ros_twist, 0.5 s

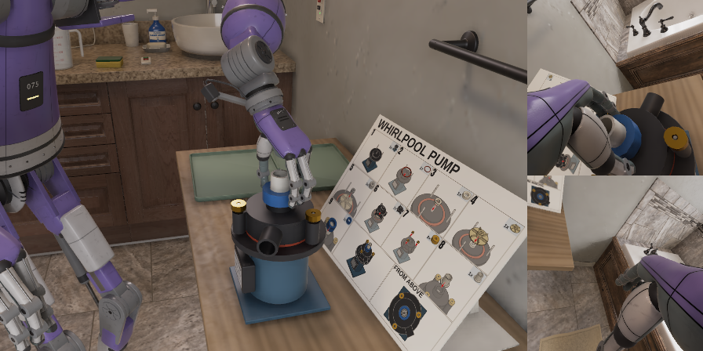R 392 -344 222, 0 0 -100, 100 0 0, 96, tips 15 -12 123, 21 106 124, 4 106 125, -13 107 122. L 542 61 216, -1 0 -100, -93 37 1, 62, tips 15 -8 125, 24 -85 126, 6 -85 126, -10 -40 63. Base. Camera 828 -572 596, -40 80 -45, 89 45 1

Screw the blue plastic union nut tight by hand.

right_twist: {linear: {x: 0.000, y: 0.000, z: 0.000}, angular: {x: 0.00, y: 0.00, z: 0.00}}
right_gripper: {position: 0.096}
right_thumb: {thumb_x: 0.000, thumb_y: 0.000, thumb_z: 0.000}
right_index: {index_x: 0.000, index_y: 0.000, index_z: 0.000}
right_middle: {middle_x: 0.000, middle_y: 0.000, middle_z: 0.000}
right_ring: {ring_x: 0.000, ring_y: 0.000, ring_z: 0.000}
left_twist: {linear: {x: 0.002, y: 0.000, z: 0.002}, angular: {x: 0.02, y: -0.01, z: 2.06}}
left_gripper: {position: 0.062}
left_thumb: {thumb_x: 0.000, thumb_y: 0.000, thumb_z: 0.000}
left_index: {index_x: 0.000, index_y: 0.000, index_z: 0.000}
left_middle: {middle_x: 0.000, middle_y: 0.000, middle_z: 0.000}
left_ring: {ring_x: 0.000, ring_y: 0.000, ring_z: 0.002}
cmd_vel: {linear: {x: 0.000, y: 0.000}, angular: {z: 0.000}}
